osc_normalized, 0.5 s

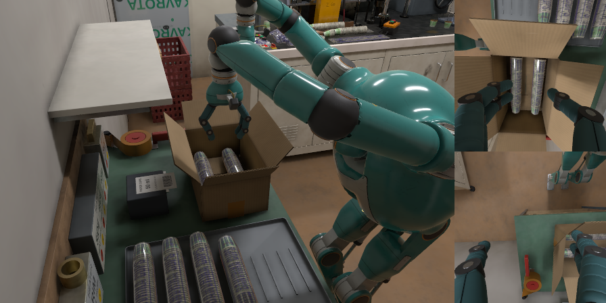R 354 -383 283, 0 -2 -100, 0 100 -2, 126, tips 0 -75 146, 12 74 147, -12 74 147. L 514 -14 255, 0 1 -100, 100 0 0, 55, tips 0 36 146, 12 -36 147, -12 -36 147. Base. Camera 700 753 727, -20 -81 -56, -97 24 0

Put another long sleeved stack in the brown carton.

[0.000, 0.000, 0.000, 0.000, 0.000, 0.000, -1.00, 0.000, 0.000, 0.000, 0.000, 0.000, 0.000, 0.000, 0.000, 0.000, 0.200, 0.704, -0.010, -0.004, -0.007, 0.015, 0.12, 0.000, 0.000, 0.000, 0.000, 0.000, 0.000, 0.000, 0.000, 0.000, 0.000, 0.000, 0.000]
